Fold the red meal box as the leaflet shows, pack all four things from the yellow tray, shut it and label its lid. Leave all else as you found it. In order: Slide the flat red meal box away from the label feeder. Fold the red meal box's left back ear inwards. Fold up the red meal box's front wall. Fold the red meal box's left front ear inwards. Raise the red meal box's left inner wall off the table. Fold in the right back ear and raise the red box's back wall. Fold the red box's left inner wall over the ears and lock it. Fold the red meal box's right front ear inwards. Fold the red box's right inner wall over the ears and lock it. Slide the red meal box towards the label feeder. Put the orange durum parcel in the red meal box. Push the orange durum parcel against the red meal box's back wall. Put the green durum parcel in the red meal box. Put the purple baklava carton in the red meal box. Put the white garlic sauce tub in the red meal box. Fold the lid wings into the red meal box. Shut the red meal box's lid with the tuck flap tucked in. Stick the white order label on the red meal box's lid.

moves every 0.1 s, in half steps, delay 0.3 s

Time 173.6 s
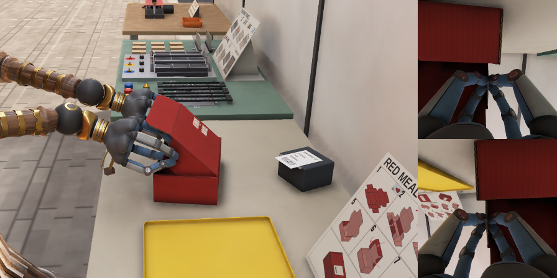C525 R482647538595531495526430566006t500486675i509500674m500511675r489498675e340598475 L484648597595531499478570568006t500514674i511500671m501489672r489502672e320599622

L470490501500494500500t500501499m500498500r499498500
L450484499500488500500t500510501i510500503m500490502r489497502
L435480494500486500500t500515503i514500505m500486504r483497504
Ri476499482r525508482 L424474483t500516504i515500506m499486505r482498505
Rt500512493m499473479r526508481 L421466473500498498500t500507503i511500504m499488504r490499504
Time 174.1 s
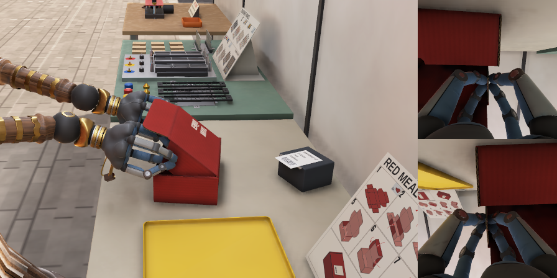C525 R481649538596527496523430567006t500486676i510500674m501511675r490499675e340598475 L480648597596528501479570569012t500517674i513500672m501486673r486503673e315598618

Ri476498482 L430458460501502494500m499492503
L445452449503506488500i504500501m500496501
Rm499472479 L462446439503508484500i502500501
Rm499472478r525509481 L478442432503508484500
L495444428503510484500
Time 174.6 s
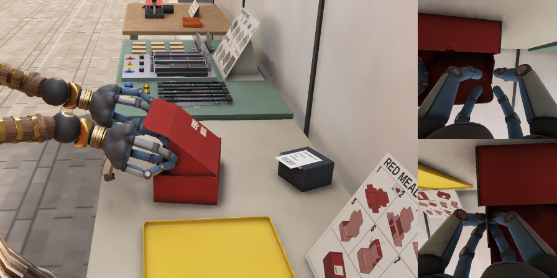C525 R481649538596527496523430567006t500486676i510500674m501511675r490499675e340598475 L461640590596527506477570568045t500533679i530500678m500468678r467500679e298592616

Rt500511493 L508450435502510482500
Rm499471477r525510482 L506470459
L503490486502504496500
Rr524510483 L500498500500502498500
Rm499471476
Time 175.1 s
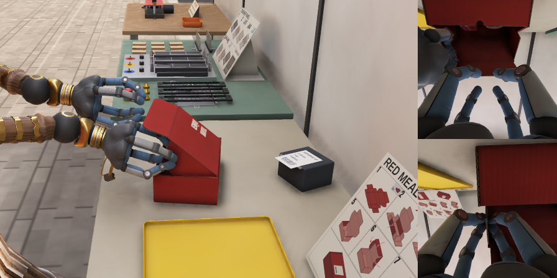C525 R481649538596527496523430567006t500486676i510500674m501511675r490499675e340598475 L456625572599512498493570571046t500533679i532500679m500467679r467500679e297591620

Rm499470476
Rt500510494 L502502500t500497500i498500500m500502500r503500500
Rr524511483 L516512503t500495500i495500500m500505500r505500500
Rm499470475 L531520505500502500500
L539520505t500495500i495500500m500505500r505500500
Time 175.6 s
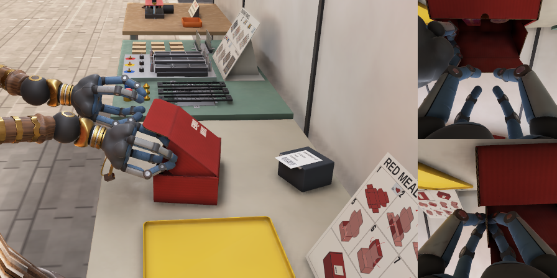C525 R481649538596527496523430567005t500486676i510500674m501511675r490499675e340598475 L456624570599510497495571571046t500533679i532500679m500467679r467500679e298591621

L538516501t500495500i495500500m500505500r505500500
Rm499469474 L526510500t500495500i495500500m500505500r505500500
Rt500507496i481498487m499476482r519504488 L512504501t500495500i495500500m500505500r505500500
Rt500502498i493499496m500491494r507503496 Lt500495500i495500500m500505500r505500500
Rt500499500i501500500m500501500r499500500 L500500500t500495500i495500500m500505500r505500500
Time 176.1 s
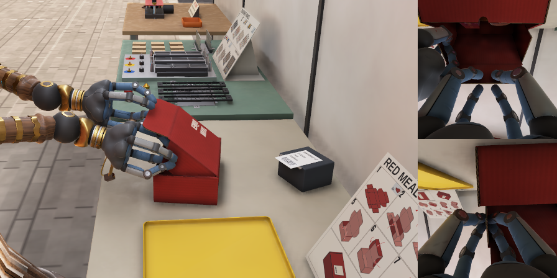C525 R481649538596527496523430567005t500486676i510500674m501511675r489499675e340598475 L465628571599510496496571571033t500526679i526500679m500473679r474500679e305594620

Rt500499500i501500500m500501500 Lt500495500i494500500m500505500r506500500
Rt500499500i501500500m500501500r498501500 Lt500495500i494500500m500506500r506500500
Rt500498500i502500500m500501499r498501500 L498498500t500495500i494500500m500506500r506500500
Rt500494500i508500500m500506500r492501500 Lt500500499i494500500m500506500r506500500
Rt500490502i513499502m499509502r488501502 Li493500499m500506499r506500499
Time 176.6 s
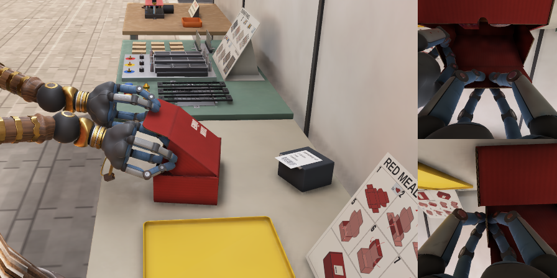C525 R481649538596527496523430567010t500484676i512500675m501513676r488498676e340598475 L466629571599510496496571571018t500518679i519500679m500480679r481500679e307595619

Rt500492502i513499503m499510503r488501503 Lt500495498i492500496m500507496r508501496
Rt500496502i508500503r493501503 Lt500485493i480500487m500519488r520501487
Rm500505502 Lt500478487i469500477m500530478r530501477
Lt500478485i467499474m500532475r533501474
Lt500479486i469499476r532501475
